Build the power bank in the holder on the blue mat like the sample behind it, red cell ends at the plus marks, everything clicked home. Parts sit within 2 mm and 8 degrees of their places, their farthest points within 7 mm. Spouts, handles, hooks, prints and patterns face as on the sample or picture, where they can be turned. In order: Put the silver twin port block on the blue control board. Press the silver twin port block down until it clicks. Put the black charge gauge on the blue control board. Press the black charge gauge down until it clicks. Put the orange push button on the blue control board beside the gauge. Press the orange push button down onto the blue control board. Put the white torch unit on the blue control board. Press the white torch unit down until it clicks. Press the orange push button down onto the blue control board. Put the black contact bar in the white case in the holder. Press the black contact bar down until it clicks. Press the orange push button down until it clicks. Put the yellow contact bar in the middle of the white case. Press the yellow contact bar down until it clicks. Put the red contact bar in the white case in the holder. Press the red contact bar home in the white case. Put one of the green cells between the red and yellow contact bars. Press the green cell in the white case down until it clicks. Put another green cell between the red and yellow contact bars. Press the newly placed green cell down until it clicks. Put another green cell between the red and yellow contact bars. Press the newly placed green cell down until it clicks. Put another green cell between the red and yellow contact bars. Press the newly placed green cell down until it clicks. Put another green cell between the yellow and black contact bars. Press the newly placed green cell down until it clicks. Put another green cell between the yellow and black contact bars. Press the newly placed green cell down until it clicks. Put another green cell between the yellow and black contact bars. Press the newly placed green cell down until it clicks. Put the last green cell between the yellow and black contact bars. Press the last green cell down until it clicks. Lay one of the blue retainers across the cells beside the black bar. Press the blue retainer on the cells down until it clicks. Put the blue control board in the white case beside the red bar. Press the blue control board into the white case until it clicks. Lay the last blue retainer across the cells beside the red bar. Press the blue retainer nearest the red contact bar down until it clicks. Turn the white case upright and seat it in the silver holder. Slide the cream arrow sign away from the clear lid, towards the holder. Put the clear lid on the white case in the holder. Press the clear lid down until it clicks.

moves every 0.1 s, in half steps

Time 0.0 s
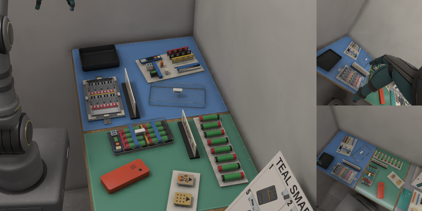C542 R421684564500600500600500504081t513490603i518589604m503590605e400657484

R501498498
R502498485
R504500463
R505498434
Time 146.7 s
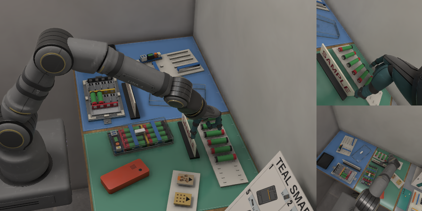C542 R533743491499600500593501537050t513497604i513581605m505537562e438665477

R575540450499536498500
R550546466499524498500
R525538484499512498500
R508524493
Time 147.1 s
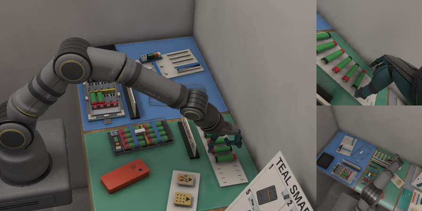C542 R544750484500600500598500520050t513497604i513581605m505537562e447672479

R502510499500502500500
hold
R500502500
hold
R500500500
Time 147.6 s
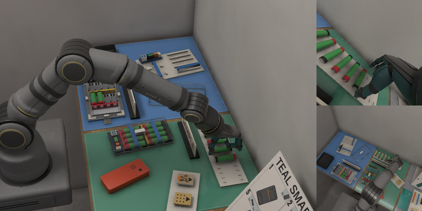C542 R544752484500600500598500519050t513497604i513581605m505537562e448672479

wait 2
R502510499500498500500
R504520499
R503526497500498500500
R501522498t500505500i500497500
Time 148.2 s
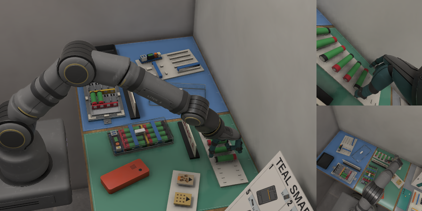C542 R544754484500600500598500520050t513497604i513581605m505537562e449673478

R499516498t500510500i500491500
R500512500t500503500i500498500
Rt500507501i500494501m500500499
Rt500507501i500494501m500500497
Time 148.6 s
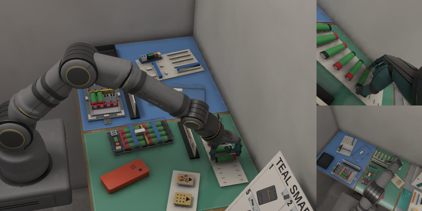C542 R544757483500600500598500520041t513503604i512576606m505537562e450674478

Ri500493500
Rm500500497
Ri501494500m500500497
hold
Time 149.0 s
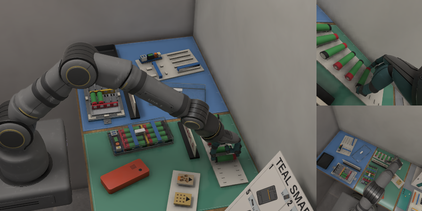C542 R544757483500600500598500520040t512504605i513575605m505537558e450674478

Rt501507500m500500497
R500496500
R500474500
R496448501m500501498
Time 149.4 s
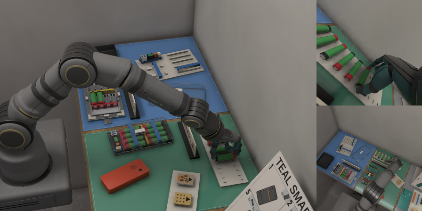C542 R544755483500600500598500520039t513504605i513575605m506537555e449674478

R479428515499510498500
R457422532500522500500
R432432552500534500500
R418446560500542500500
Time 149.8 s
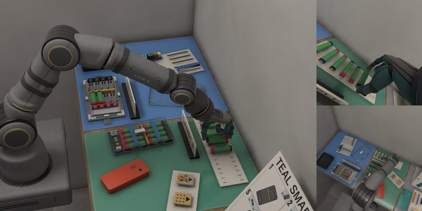C542 R536742490500600500600500505040t513504605i513575605m505538554e439666485

R407468567500548500500
R403480573500550500500
R401488573501552502500
R401490573498552501500
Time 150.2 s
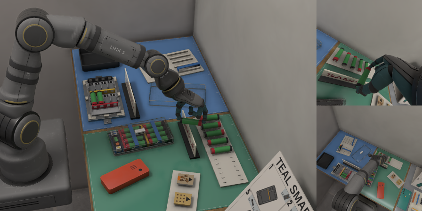C542 R520738502500600501598500478040t513504605i513575605m505538554e422660495

R402490571498552501500
R402490571498552501500
R400490572498552501500
R401490573498552501500
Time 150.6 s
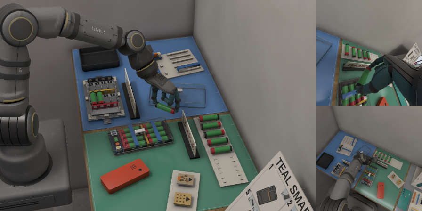C542 R500737516500600500583500445040t513504605i513575605m505538554e411659499

R401492573498552501500
R401492573500552500500
R398496572500552500500
R399500574501550502500
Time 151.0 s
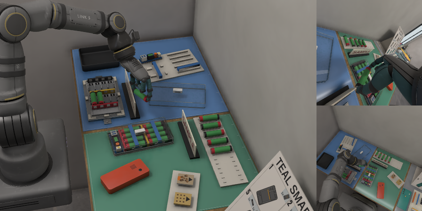C542 R481736530501600501561500421040t513504605i513575605m505538554e405661504

R401512573499550502500
R404524570499548502500
R409542567499548502500
R414554563501544502500
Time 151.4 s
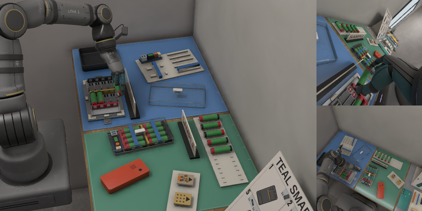C542 R464741543501600500534500406040t513504605i513575605m505538554e400666513

R431560550501536502500
R450554536501524502500
R474538518501514502500
R492522507
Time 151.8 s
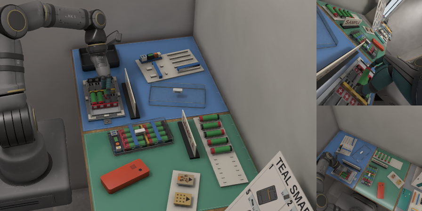C542 R455749549500600500520500402040t513504605i513575605m505538554e398672521

R500510500
R501506498
hold
hold
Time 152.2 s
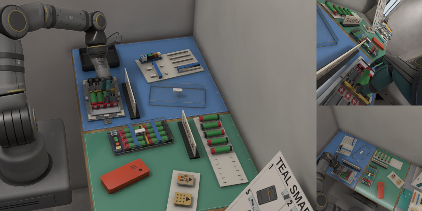C542 R455751549500600500520500402040t513504605i513575605m505538554e398673522

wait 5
R503498497
hold
hold
hold
R502504499493500498500
R502508499489500497500
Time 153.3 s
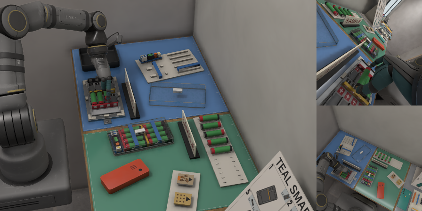C542 R456751549500600499520499402040t513504605i513575605m505538554e398673522

R502510499489500499500
R501508498
R500504500
R501502504
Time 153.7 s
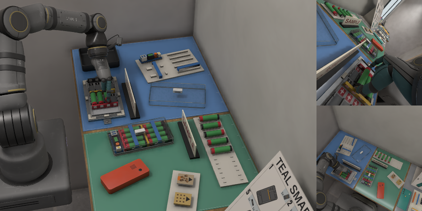C542 R456752549501600494520494402040t513504605i513575605m505538554e398676524

R501502504
R501502502502500499500
R501504498506500500500
R501504496509500502500
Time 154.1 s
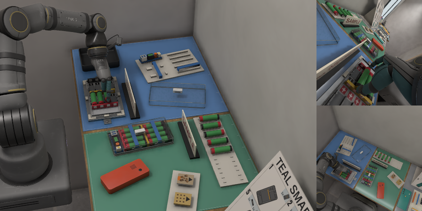C542 R456753550501600495520495402040t513504605i513575605m505538554e398676525

R503506495509500502500
R503506495t501504500i500495500
Rt500501500i500498500
Rt500499500i500501500
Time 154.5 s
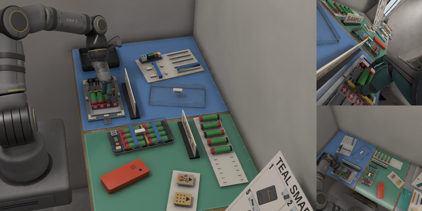C542 R456754549500600499520499402040t513503605i513575605m505538554e398675523

Ri500502500
Rt500499500i500502500
Rt500499500i500502500
Rt500498500m500499502
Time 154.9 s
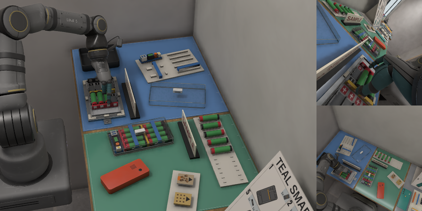C542 R456754549500600499520499402043t513502605i513578605m505538554e398675523

Rm500499504
Rm500500505
Rm500500505
Rt500499500m500500504
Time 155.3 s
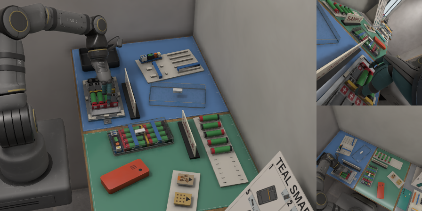C542 R456754549500600499520499402045t513500605i513578605m505537558e398675523

Rm500500503
R499496498i500501500
R499490498502500501500
R499484498
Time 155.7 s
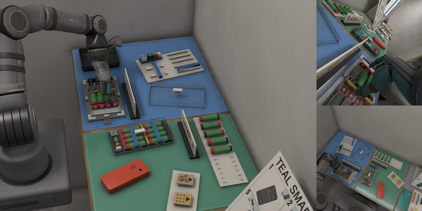C542 R456754549500600499520499402046t513499605i513579605m505537562e398674523

hold
hold
hold
Rt500502500i500497500
Rt500508500i500492500
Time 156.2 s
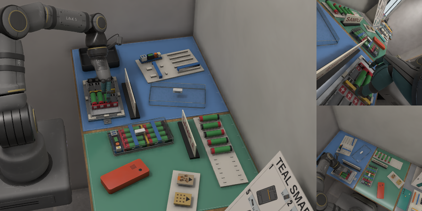C542 R455752549500600500520500402046t513500605i513579605m505537562e398673522

Rt500511500i500488500
Rt500504500i500499500
Rt500504500i500496500m500500499
Rt500499500m500500501
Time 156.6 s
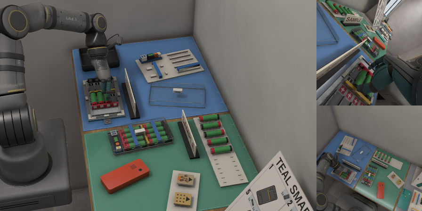C542 R455752549500600500520500402034t513508605i513571606m505537562e398673522

Rt500502500i500496500
Rt500503500i500497500m500500501
hold
Ri500496500m500500499
Rt500506499i500492499m500500497
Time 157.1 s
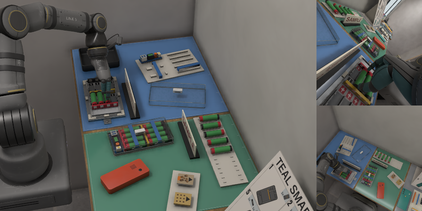C542 R455752549500600500520500402028t513511605i513566606m505537563e398673522

Rt500501500i500499500m500499500
Ri500503500m500500501
Ri500505500
hold
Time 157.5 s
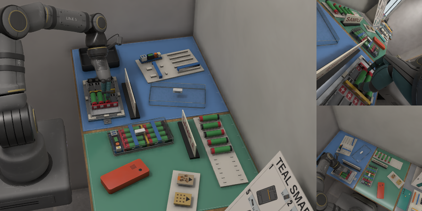C542 R455752549500600500520500402026t513512605i513565605m505537562e398673522

hold
hold
R499504498
R499510498
R500518500
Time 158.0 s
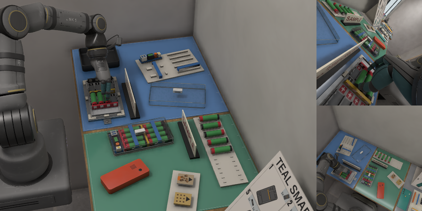C542 R455753549500600500520500402027t513512605i513566605m505537562e398674522

R502522499
R499522498
R499528498t500501500
R500528500i500500501
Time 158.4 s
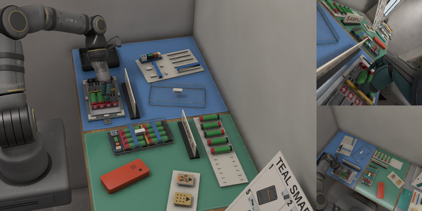C542 R455754549501600500520499402029t513510605i513566604m505537562e398674523

Rt500502500
Rt500503500
Ri500500502
Rt500504500i500497501
Rt501508499i501493500m500500498
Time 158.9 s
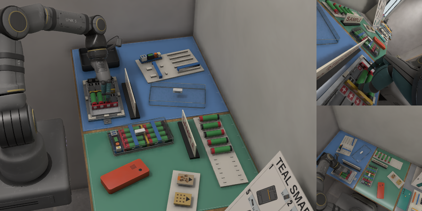C542 R456754549501600499520499402028t512511604i512566605m505537562e398675524

R500520500t501509499m500500497
R500496500t501508500
R507468494503496503500t501507500i501494500m500500498
R531442478502484501500t500500501i500501501m500499500
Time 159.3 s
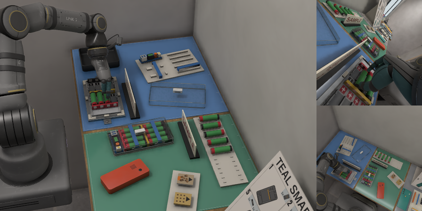C542 R456751549500600499521499402021t513516604i513561605m506537559e398674522

R559426459502470501500t500487501i500514501m500500502
R581430444502458499500t500482500i500519500m500500503
R592442439500452500500t500486499
R599464433500448500500
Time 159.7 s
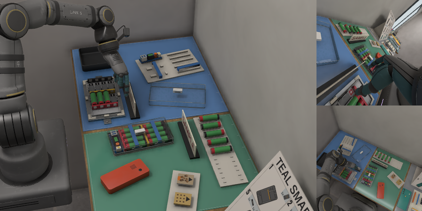C542 R470739539499600500546501411047t512499605i513580605m505537562e401666513

R605484431500446500500
R608496428499446498500
R608502428499444498500
R608504428499444498500
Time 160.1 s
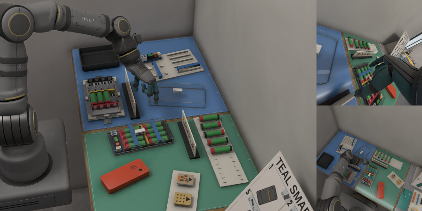C542 R487738528499600500570500429049t513497604i513581605m505537562e407661504

R608506428499444498500
R608508428499444498500
R608510428502444499500
R608510428502446499500
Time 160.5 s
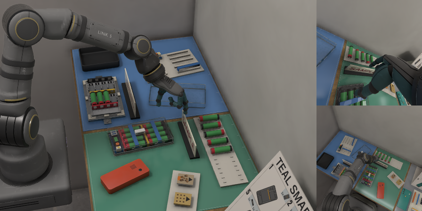C542 R509740513499600500593501462049t513497604i513581605m505537562e415660500

R610510428502446499500
R610512428499444498500
R610514428501444498500
R608520428501446498500
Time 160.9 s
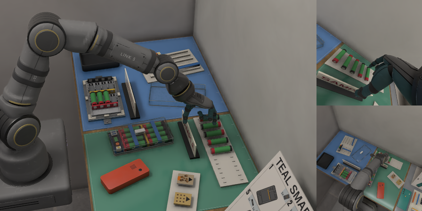C542 R529742501499600499600501497049t513497604i513581605m505537562e429663494

R598530435504452499500
R573544451504464499500
R547550469504476499500
R523540487
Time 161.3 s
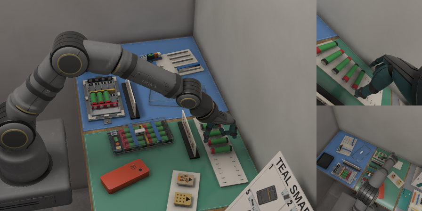C542 R541748492500600499598500517049t513497604i513581605m505537562e444669483

R509524495
hold
R498506501
hold
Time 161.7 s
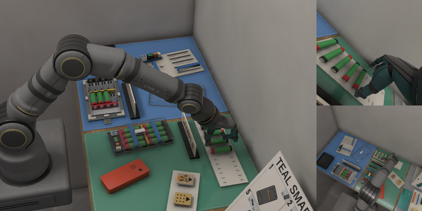C542 R542751492500600500598500519049t513497604i513581605m505537562e446671481

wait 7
R500500500
hold
hold
R502510499500498500500
R501520498
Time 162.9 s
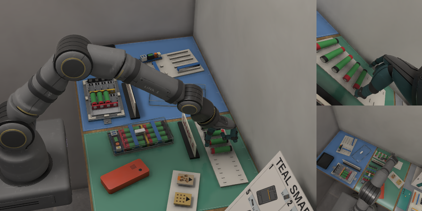C542 R542753492500600500598500520049t513497604i513581605m505537562e446671481

R501526498
R501522498t500504500i500496500
R502516499t500510500i500491500
R500510500t500503500i500497500
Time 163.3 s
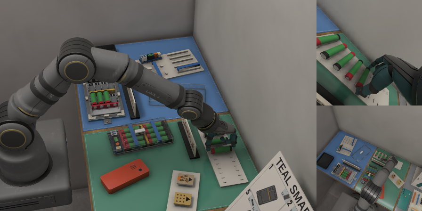C542 R542757492500600500598500520041t513503604i513576605m505537562e448672481

R500506500t500507501i500493501m500500498
Rt500507501i500493501m500500497
hold
Rm500500497
hold
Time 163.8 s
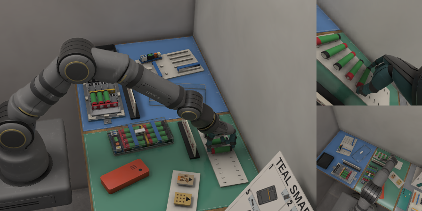C542 R542757492500600500598500520040t512504605i513575606m506537558e448673481

Rt501507500m500500497
hold
R499496498
R499474498m500500498
R496448501500498500500
